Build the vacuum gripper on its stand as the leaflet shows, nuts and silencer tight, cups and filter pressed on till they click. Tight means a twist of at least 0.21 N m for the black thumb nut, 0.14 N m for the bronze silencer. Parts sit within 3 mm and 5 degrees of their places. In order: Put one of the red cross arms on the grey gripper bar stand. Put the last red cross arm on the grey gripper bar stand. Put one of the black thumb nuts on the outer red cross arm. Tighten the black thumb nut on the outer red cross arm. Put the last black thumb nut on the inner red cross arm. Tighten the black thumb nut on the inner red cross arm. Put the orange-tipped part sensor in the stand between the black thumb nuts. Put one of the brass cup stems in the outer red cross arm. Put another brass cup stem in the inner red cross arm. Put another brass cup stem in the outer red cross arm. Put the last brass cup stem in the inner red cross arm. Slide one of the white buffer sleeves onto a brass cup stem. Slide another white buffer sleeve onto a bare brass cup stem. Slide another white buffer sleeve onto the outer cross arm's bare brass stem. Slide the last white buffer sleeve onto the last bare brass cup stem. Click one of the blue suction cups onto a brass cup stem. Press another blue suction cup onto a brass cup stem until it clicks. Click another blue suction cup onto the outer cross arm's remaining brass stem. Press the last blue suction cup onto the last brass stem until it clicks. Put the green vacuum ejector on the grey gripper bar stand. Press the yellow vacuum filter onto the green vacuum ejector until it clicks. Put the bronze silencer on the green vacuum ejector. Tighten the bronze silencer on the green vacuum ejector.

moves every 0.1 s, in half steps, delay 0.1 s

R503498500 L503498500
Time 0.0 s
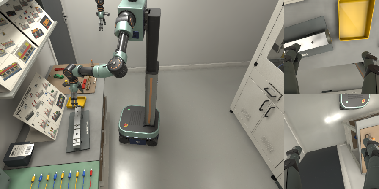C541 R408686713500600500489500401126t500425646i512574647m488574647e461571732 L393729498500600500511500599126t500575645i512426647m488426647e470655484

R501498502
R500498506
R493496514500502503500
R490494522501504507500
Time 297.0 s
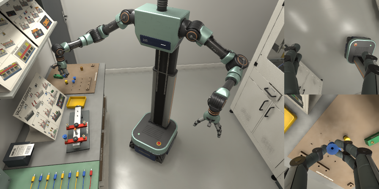C541 R350727555494600504420493560012t500484645i512514647m488512646e415662598 L608728431500600500412500547126t500575645i512426647m488426647e652655497

B520516564
B522517571
B522518573
B522517572
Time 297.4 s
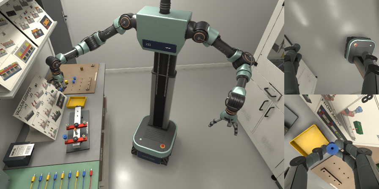C541 R362727499493600503409493541012t500484645i512514647m488512646e415662560 L640729435500600500404500527126t500575645i512426647m488426647e667655509

B520516566
B517513558
B514511546
B510507532
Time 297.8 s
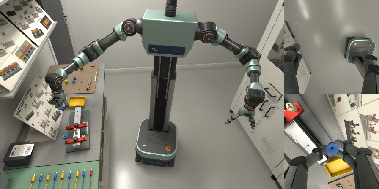C541 R378726463493600502404492526012t500484645i512514647m488512646e421662529 L663729444500600500401500511126t500575645i512426647m488426647e678654522

B505504517
hold
R497500505499500498500
hold
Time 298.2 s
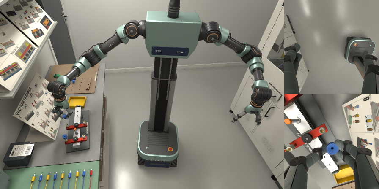C541 R383726454493600502403492521012t500484645i512514647m488512646e422662524 L669729447500600500400500507126t500575645i512426647m488426647e680654525

hold
hold
hold
hold
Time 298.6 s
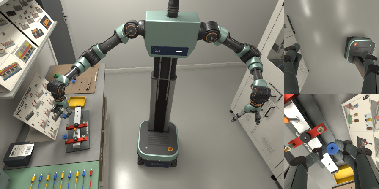C541 R383727454493600502403493522012t500484645i512514647m488512646e423662524 L669729447500600500400500507126t500575645i512426647m488426647e680655525

hold
R501498502
R508500485499500498500
R517502467
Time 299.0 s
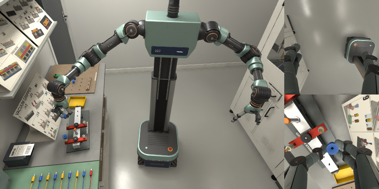C541 R383727453493600501403493522012t500484645i512514647m488512646e423662523 L669729448500600500400500507126t500575645i512426647m488426647e680655525

R520508459499500498500
R518512463499500498500
R511508480
R505502496
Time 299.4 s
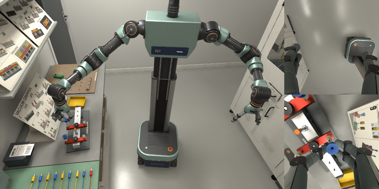C541 R387729445495600501403495522012t500484645i512514647m488512646e428666515 L669729447500600500400500507126t500575645i512426647m488426647e680655525

hold
hold
hold
hold
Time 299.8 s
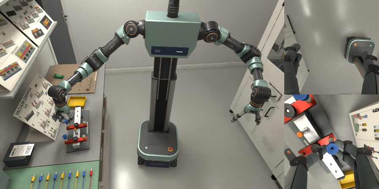C541 R387729445495600501403495522012t500484645i512514647m488512646e428666515 L669729448500600500400500507126t500575645i512426647m488426647e680655525

hold
R501502502
hold
R500504503
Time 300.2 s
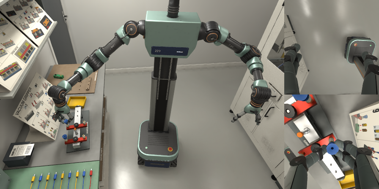C541 R387729445495600501403495522012t500484645i512514647m488512646e428666515 L669729447500600500400500507126t500575645i512426647m488426647e680655525

R498504501
R500504500
R501502502
R500502503
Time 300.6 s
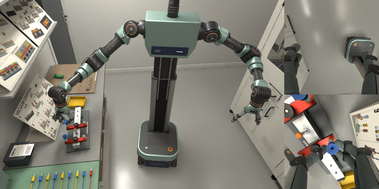C541 R387731445495600501402495522012t500484645i512514647m488512646e428666514 L669729447500600500400500507126t500575645i512426647m488426647e680655525

R500504503
R500504503
R500504503
R501506502
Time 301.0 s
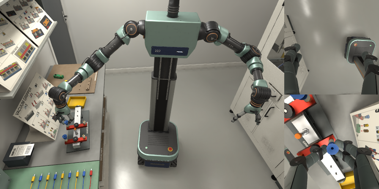C541 R387731445495600501403495522012t500484645i512514647m488512646e429667514 L669729447500600500400500507126t500575645i512426647m488426647e680655525

hold
hold
R500504503
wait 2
R498500501
hold
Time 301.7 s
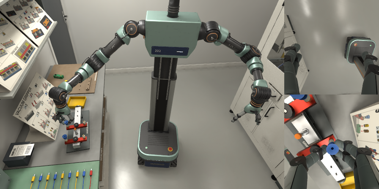C541 R387731445494600500403494522012t500484645i512514647m488512646e429667514 L669729447500600500400500507126t500575645i512426647m488426647e680655525

hold
hold
R500498503
hold
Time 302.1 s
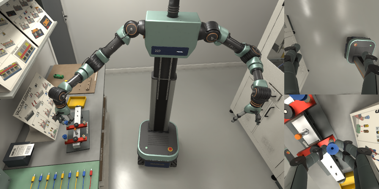C541 R387731445495600501403495522012t500484645i512514647m488512646e429667514 L669729447500600500400500507126t500575645i512426647m488426647e680655525

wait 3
Rt500505498i500495498m500497498
Rt500501500i500499500m500499500
Rt500498500i500502500m500502500
Rt500497500i500503500m500503500
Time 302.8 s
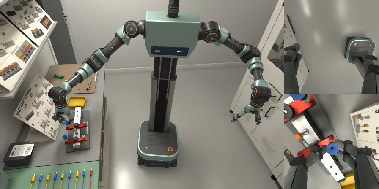C541 R387731445495600501403495522015t500483646i512516647m488513647e429667514 L669729447500600500400500507126t500575645i512426647m488426647e680655525

Rt500496500i500504500m500504500
Rt500492500i500508500m500510500
hold
Rt500496500
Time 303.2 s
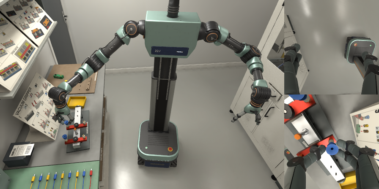C541 R387731445495600501403495522030t500475646i512523647m488522647e429667514 L669729447500600500400500507126t500575645i512426647m488426647e680655525

hold
hold
R502486506500496500500t500499500i500501500m500502500
R506464513500488500500
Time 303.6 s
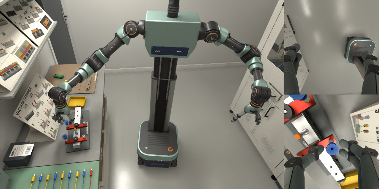C541 R387730445495600501402494519032t500475646i512524647m488524647e428666514 L669729447500600500400500507126t500575645i512426647m488426647e680655525

R515460529501476502500
R526476552501464502500
R527492550500468500500
R516496528500484500500
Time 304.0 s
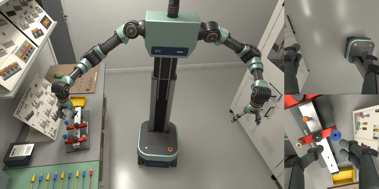C541 R391725454493600500400493499033t500474646i512525647m488525647e422662528 L669729448500600500400500507126t500575645i512426647m488426647e680655525

hold
hold
hold
hold
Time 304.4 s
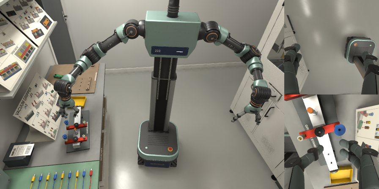C541 R392725453493600500400493498033t500474646i512525647m488525647e422661529 L669729447500600500400500507126t500575645i512426647m488426647e680655525

R500498506
R499496508
hold
hold
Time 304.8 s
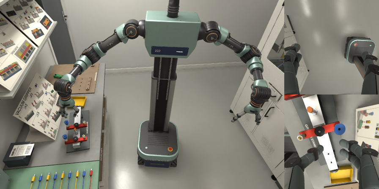C541 R391725454493600500400493498033t500474646i512525647m488525647e421661529 L669729448500600500400500507126t500575645i512426647m488426647e680655525

hold
B499499497
B494496487
B487492472
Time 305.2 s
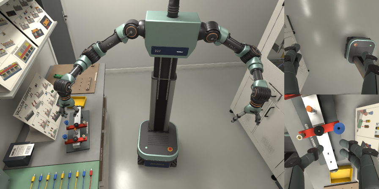C541 R390725457493600500400493500033t500474646i512525647m488525647e420661532 L667730446500600500400500508126t500575645i512426647m488426647e679655524

B481488457
B476485445
B471483436
B468481431
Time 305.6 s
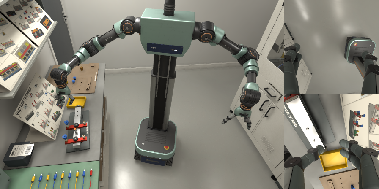C541 R372725494493600501401493515033t500474646i512525647m488525647e414660563 L644729440500600500403500524126t500575645i512426647m488426647e669654514

B467481427
B467481426
B469482430
B473483438
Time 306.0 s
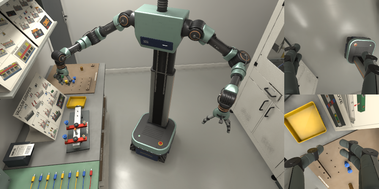C541 R357725548494600502407493536033t500474646i512525647m488525647e413661606 L612729438500600500410500544126t500575645i512426647m488426647e651655505

B477486447
R503498497 B482489459
B489493473
B495497487
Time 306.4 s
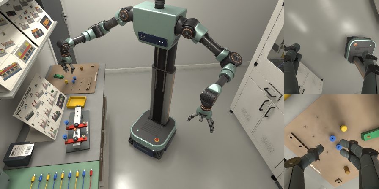C541 R354725582494600503412494548034t500474646i512525647m488525647e417661631 L592729439500600500417500555126t500575645i512426647m488426647e640655501

hold
hold
hold
hold
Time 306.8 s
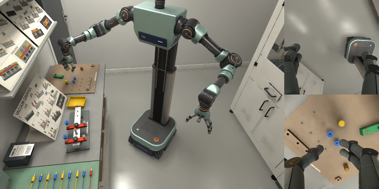C541 R355725581494600503412493548034t500474646i512525647m488525647e418661632 L592729438500600500417500555126t500575645i512426647m488426647e640655500

hold
hold
hold
hold
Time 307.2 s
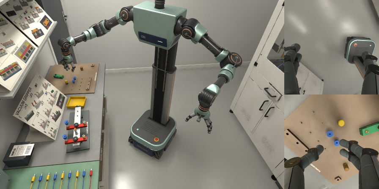C541 R355725582494600503412493548034t500474646i512525647m488525647e418661632 L592729439500600500417500555126t500575645i512426647m488426647e640655500

R503522500
R501548502
R500574503
R500588503
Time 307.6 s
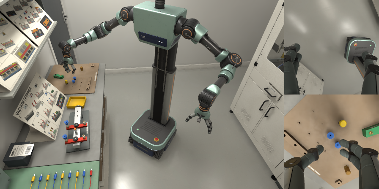C541 R355737582494600503412494548034t500474646i512525647m488525647e420666628 L592729439500600500417500555126t500575645i512426647m488426647e640655500

R501582502
R502564499
R500530500
R501508502
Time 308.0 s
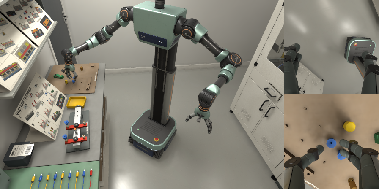C541 R355748581495600503412494548034t500474646i512525647m488525647e423672622 L592729438500600500417500555126t500575645i512426647m488426647e640655500

hold
hold
hold
R501498502
hold
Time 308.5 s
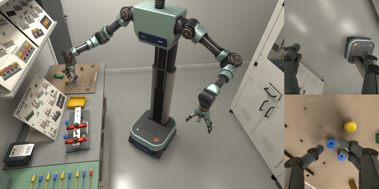C541 R354748581494600503412493548034t500474646i512525647m488525647e423672622 L592729439500600500417500555126t500575645i512426647m488426647e640655500

R502498499
hold
hold
hold
R501520504
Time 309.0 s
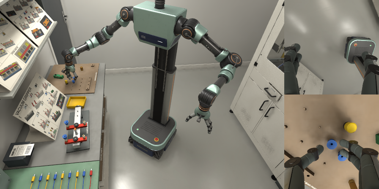C541 R354748581494600503412493548034t500474646i512525647m488525647e423672622 L592729439500600500417500555126t500575645i512426647m488426647e640655500

R501540507501500502500t500505500i500495500m500496500
R503534503t500506500i500494500m500495500
R501516502t500506500i500494500m500495500
Rt500506500i500494500m500495500
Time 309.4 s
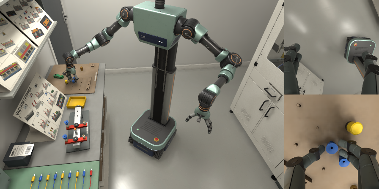C541 R354755582494600504413492548023t500480646i512519647m488521647e424674618 L592729438500600500417500555126t500575645i512426647m488426647e640655500

Rt500506500i500494500m500495500
Rt500506500i500494500m500495500
Rt500506499i500494499m500495500
Rt500500499i500499499m500495500
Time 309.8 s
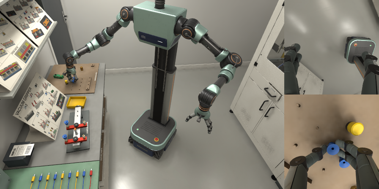C541 R354755582493600504413492548015t500484646i512516648m488516647e424675618 L592729439500600500417500555126t500575645i512426647m488426647e640655500

Rt500500499m500495500
Rt500505498i500495498m500498499
Rt500510497i500493498m500498498
R501494502t500511497i500492498m500497498
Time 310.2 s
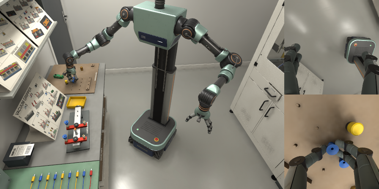C541 R354755582493600504413492548014t500484646i512515647m488515647e424675618 L592729439500600500417500555126t500575645i512426647m488426647e640655500

R501470502500504500500
R500442503500508500500t500508497m500495498
R500412503499512498500
R501396502499516498500t500508497
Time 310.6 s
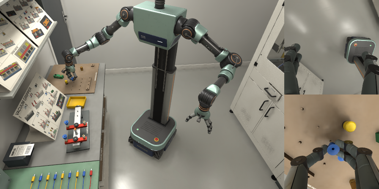C541 R354741582494600504416493554013t500485646i512515647m488515646e422671624 L592729439500600500417500555126t500575645i512426647m488426647e640655500

R505390496499518498500t500509496i500491497m500494498
R508396485499520498500t500510496
R514430467500518500500t500511496i500490497m500493498
R518466453500512500500
